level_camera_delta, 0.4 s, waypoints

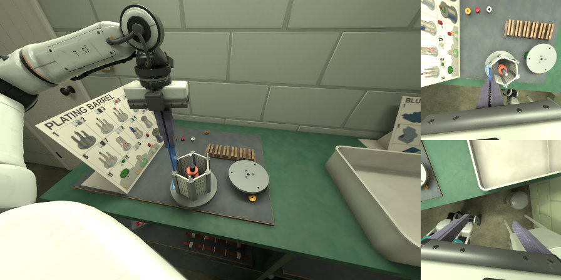R 462 200 -7, 0 100 0, 85 0 -53, 128. L -117 257 317, 0 100 0, 100 0 4, 3. Head 32 38. Camera 489, 0 62 79, 100 0 0

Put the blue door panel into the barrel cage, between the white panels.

R500500500500500500500 L500547500500500500497
